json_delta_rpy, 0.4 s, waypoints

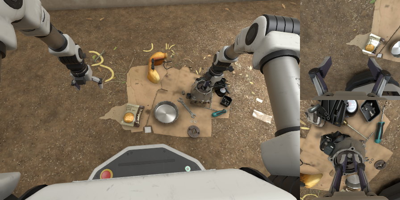R 608 -378 149, 0 1 -100, -97 -26 0, 19. L 563 247 271, 0 0 -100, 0 -100 0, 96. Camera 120 -6 900, 49 -4 -87, -8 -100 0

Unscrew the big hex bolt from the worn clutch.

{"right": {"position": {"x": 5.3, "y": -0.2, "z": -0.1}, "rotation": {"roll": -0.4, "pitch": 0.1, "yaw": -39.1}}, "left": {"position": {"x": -0.1, "y": 0.4, "z": 0.3}, "rotation": {"roll": 0.0, "pitch": -0.1, "yaw": 0.0}}}
